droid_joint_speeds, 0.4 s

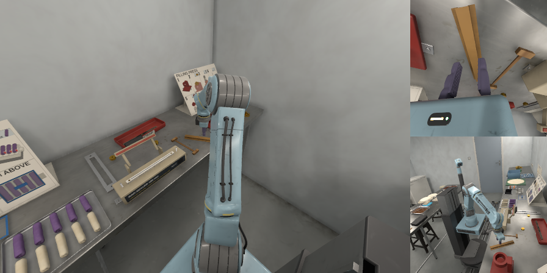R joints 55 30 18 94 -29 67 -87, 444 -355 59, 0 -1 -100, -58 82 -1, 32. Torso joints 400. Base. Camera -2 121 550, 53 -58 -62, -74 -68 0

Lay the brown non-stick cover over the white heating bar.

[-0.12, 0.15, -0.06, 0.02, 0.03, -0.20, 0.33, 0.56, 0.000, 0.000, 0.000, 0.000]
